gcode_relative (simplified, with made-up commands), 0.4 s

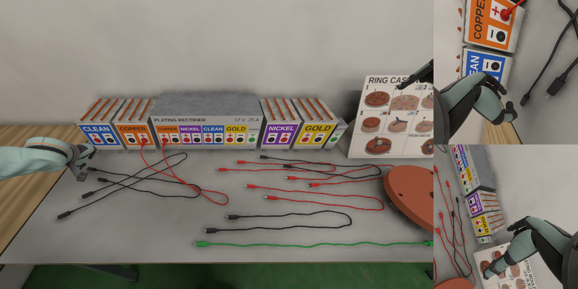R 471 -409 343, 11 -27 -96, 93 36 0, 61, tips 13 -11 103, 13 89 104, 5 37 63. L 543 454 49, 8 46 -88, -99 17 1, 9, tips 14 -24 91, 14 -55 92, 6 -36 62. Base. Head 0 34. Camera 184 0 507, 70 0 -72, 0 -100 0

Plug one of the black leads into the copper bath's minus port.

T1 G91 G1 X0.0 Y0.0 Z0.0 A0.0 B0.0 C0.0 S60.5
T2 G91 G1 X0.7 Y6.6 Z-30.6 A0.0 B0.0 C-0.5 S14.8
T2 M100 (index) 0.0 -1.0 0.0
